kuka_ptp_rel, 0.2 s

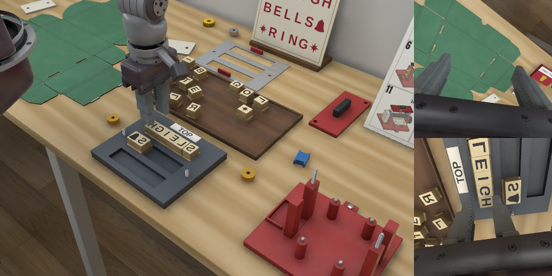R joints 14 53 20 114 1 -7 -83, 341 -258 863, -1 0 -100, -93 37 1, 30. L joints 1 25 24 95 0 36 -1, 459 199 1052, 0 0 -100, 0 100 0, 94. Torso joints 830. Base. Camera -277 -563 1396, 71 23 -66, 30 -95 -1

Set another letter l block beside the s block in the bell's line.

R: PTP_REL {A1 -1.43, A2 2.45, A3 -3.98, A4 -5.19, A5 0.08, A6 6.74, A7 2.75}
L: PTP_REL {A1 0.02, A2 -0.11, A3 0.04, A4 0.12, A5 0.01, A6 -0.07, A7 -0.03}
